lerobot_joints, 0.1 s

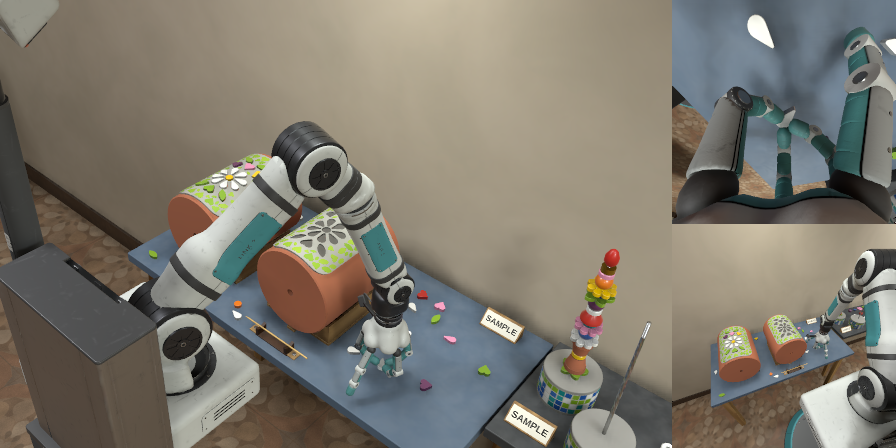R joints 18 41 115 2 24 54, 503 -139 30, 0 1 -100, 28 -96 -1, 13, tips 0 -14 132, 94 -31 143, 8 11 133, -9 13 132, -99 -32 140. Torso joints 649. Base. Camera -457 -771 1298, 61 50 -61, 66 -75 4
{"j1.pos": 17.9, "j2.pos": 41.2, "j3.pos": 114.6, "j4.pos": 2.2, "j5.pos": 24.1, "j6.pos": 54.0, "grip.pos": 8, "thumb_x.pos": 0.0, "thumb_y.pos": -13.7, "thumb_z.pos": 132.4, "index_x.pos": 93.7, "index_y.pos": -30.6, "index_z.pos": 142.7, "middle_x.pos": 8.2, "middle_y.pos": 10.9, "middle_z.pos": 132.7, "ring_x.pos": -8.9, "ring_y.pos": 12.5, "ring_z.pos": 132.4, "little_x.pos": -99.3, "little_y.pos": -32.2, "little_z.pos": 140.2, "t1.pos": 648.8, "forward.pos": 0.0, "left.pos": 0.0, "turn_left.pos": 0.0}

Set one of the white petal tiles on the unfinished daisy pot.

{"j1.pos": 16.7, "j2.pos": 35.8, "j3.pos": 114.6, "j4.pos": 8.1, "j5.pos": 29.6, "j6.pos": 53.7, "grip.pos": 0, "thumb_x.pos": 0.0, "thumb_y.pos": -9.1, "thumb_z.pos": 129.3, "index_x.pos": 90.3, "index_y.pos": -29.6, "index_z.pos": 144.8, "middle_x.pos": 5.4, "middle_y.pos": 6.9, "middle_z.pos": 129.5, "ring_x.pos": -5.8, "ring_y.pos": 8.4, "ring_z.pos": 129.3, "little_x.pos": -96.2, "little_y.pos": -31.2, "little_z.pos": 142.2, "t1.pos": 648.9, "forward.pos": 0.0, "left.pos": 0.2, "turn_left.pos": 0.0}
